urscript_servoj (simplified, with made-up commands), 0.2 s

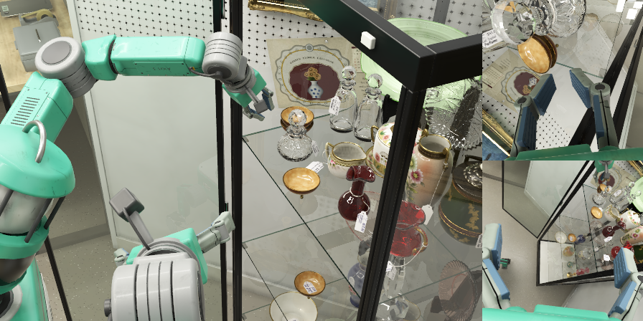R joints 152 54 84 123 142 47 -14, 295 -86 698, 26 82 -51, 95 -14 26, 116. L joints 125 52 69 88 82 79 -39, 637 440 486, 51 21 -83, -81 -22 -55, 21. Torso joints 395. Base. Camera 187 -604 1233, 28 73 -62, 94 -35 0
right: servoj([2.6462, 0.9436, 1.4747, 2.1382, 2.4784, 0.8203, -0.2421])
right: rq_move(0)
left: servoj([2.1764, 0.9018, 1.2036, 1.5445, 1.4386, 1.3716, -0.6724])
left: rq_move(209)
set_torso([0.395])
set_base([0.000, 0.000, 0.0000])

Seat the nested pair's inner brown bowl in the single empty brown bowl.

right: servoj([2.6462, 0.9444, 1.4754, 2.1388, 2.4794, 0.8206, -0.2426])
left: servoj([2.1213, 0.8598, 1.1948, 1.4317, 1.4353, 1.3036, -0.7250])
set_base([0.000, 0.000, -0.0001])
